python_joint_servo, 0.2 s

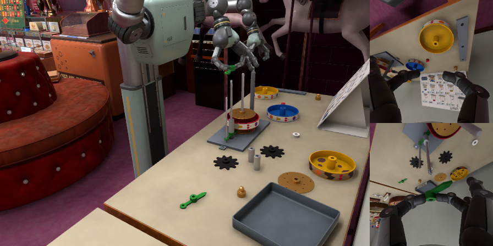R joints 144 15 -123 128 -71 12 143, 482 -152 1097, 41 -29 -86, 66 75 6, 15, tips 0 -18 129, 23 78 145, 0 15 130, -23 78 145. L joints 96 115 -92 136 -64 6 -1, 362 413 981, 42 -28 -86, 44 90 -7, 41, tips 0 30 129, 23 -103 129, 0 -29 130, -23 -103 129. Torso joints 729. Base. Camera 942 -1075 1385, -54 73 -43, 82 57 -6
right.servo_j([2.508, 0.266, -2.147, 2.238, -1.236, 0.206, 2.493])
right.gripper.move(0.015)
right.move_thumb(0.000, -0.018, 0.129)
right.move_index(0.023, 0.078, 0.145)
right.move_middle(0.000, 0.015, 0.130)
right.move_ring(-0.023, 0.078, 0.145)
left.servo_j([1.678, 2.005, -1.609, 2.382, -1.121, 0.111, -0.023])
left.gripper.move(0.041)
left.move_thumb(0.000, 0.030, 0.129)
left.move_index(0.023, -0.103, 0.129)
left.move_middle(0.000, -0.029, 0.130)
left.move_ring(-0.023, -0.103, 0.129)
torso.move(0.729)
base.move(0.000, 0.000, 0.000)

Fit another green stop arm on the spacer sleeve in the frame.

right.servo_j([2.496, 0.216, -2.121, 2.225, -1.233, 0.227, 2.548])
right.gripper.move(0.001)
right.move_thumb(0.000, -0.001, 0.118)
right.move_index(0.023, 0.079, 0.145)
right.move_middle(0.000, -0.012, 0.111)
left.servo_j([1.679, 2.003, -1.607, 2.384, -1.123, 0.111, -0.020])
left.move_middle(0.000, -0.028, 0.130)
left.move_ring(-0.023, -0.102, 0.130)
